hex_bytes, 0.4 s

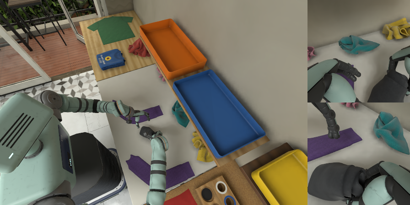R -1 886 268, -52 85 9, 64 33 69, 18, tips 13 24 104, 18 54 105, 4 55 105. L -55 821 337, 24 89 -39, -75 -9 -65, 66, tips 12 0 105, 18 -78 106, 3 -78 105. Base. Camera 1696, 1 86 51, 100 -1 0

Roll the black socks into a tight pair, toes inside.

81682C7DEB087B584FCA28008008008008008008008008008108DA839B507B77F20B07FF81C8008017DD8007FF7EB801800800800
